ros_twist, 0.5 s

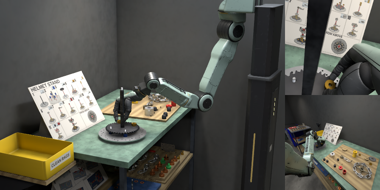R 484 474 66, 10 33 -94, 98 -20 4, 12, tips 20 35 149, 21 77 150, 8 54 77, -14 52 68. Camera -607 2163 763, 48 -84 -27, -87 -49 0

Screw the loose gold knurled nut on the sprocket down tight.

twist: {linear: {x: 0.002, y: 0.002, z: 0.000}, angular: {x: 0.01, y: 0.00, z: 1.31}}
gripper: {position: 0.015}
thumb: {thumb_x: -0.001, thumb_y: -0.005, thumb_z: 0.000}
index: {index_x: -0.001, index_y: 0.007, index_z: 0.000}
middle: {middle_x: 0.000, middle_y: 0.000, middle_z: 0.000}
ring: {ring_x: 0.000, ring_y: 0.000, ring_z: 0.000}
